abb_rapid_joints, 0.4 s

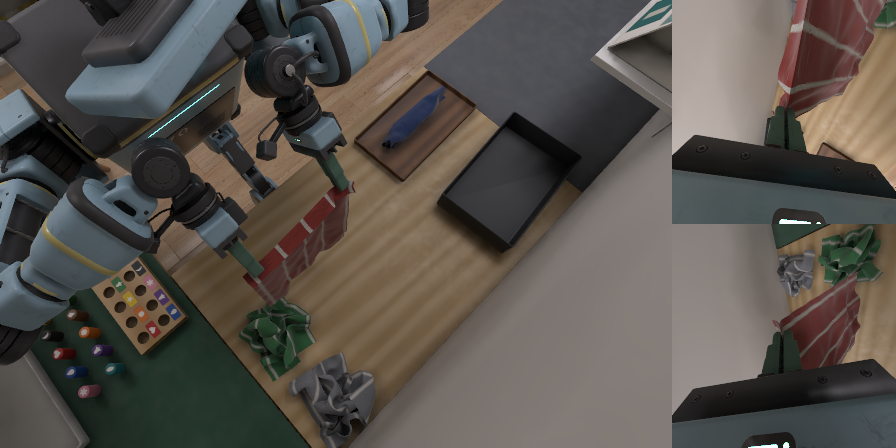R joints 135 33 -78 119 -107 98 -6, 496 -109 386, 68 0 -74, -74 1 -68, 3. L joints 135 32 -78 120 75 -99 -5, 485 97 383, 66 -1 -75, -75 0 -66, 2. Torso joints 427. Base. Camera 690 -113 1004, -23 23 -94, 70 71 0
T_ROB_R: MoveAbsJ [134.7,32.8,-78.2,119.3,-106.6,98.2,-6.3], vmax, fine, tool0;
T_ROB_R: g_MoveTo 2.5;
T_ROB_L: MoveAbsJ [134.9,31.8,-77.9,120.2,74.9,-98.6,-4.8], vmax, fine, tool0;
T_ROB_L: g_MoveTo 2.3;
Set_torso [427.0];
Set_base [0.0,0.0,0.0];

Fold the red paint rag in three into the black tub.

T_ROB_R: MoveAbsJ [134.8,32.7,-78.2,119.3,-106.7,98.3,-6.2], vmax, fine, tool0;
T_ROB_R: g_MoveTo 0.0;
T_ROB_L: MoveAbsJ [134.9,32.0,-77.9,120.4,74.9,-98.6,-4.9], vmax, fine, tool0;
T_ROB_L: g_MoveTo 0.0;
Set_base [3.2,21.2,0.0];
